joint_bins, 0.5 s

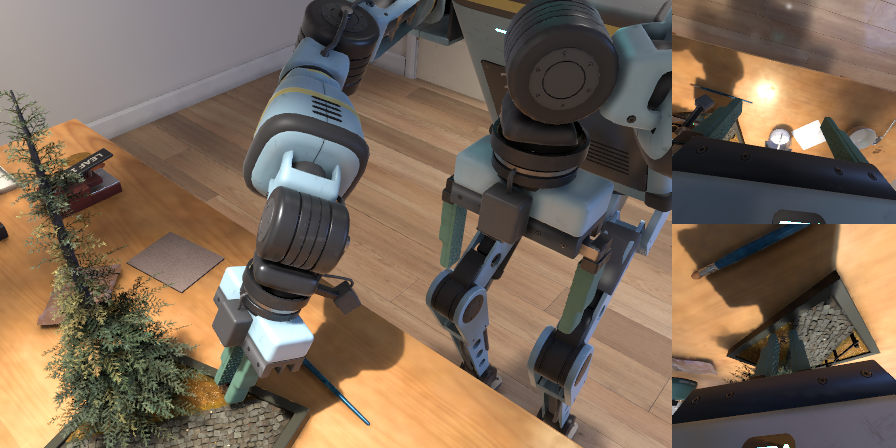R joints 125 -7 -111 38 -97 72 -117, 724 -39 34, 36 -20 -91, 25 96 -12, 16. L joints 141 33 -93 89 -76 97 -124, 558 171 202, 0 0 -100, 0 100 0, 110. Torso joints 299. Camera 953 338 577, -57 -55 -61, -69 73 -1

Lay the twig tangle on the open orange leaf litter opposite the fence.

126 127 128 126 128 127 127 33 128 128 128 128 128 128 128 255 128
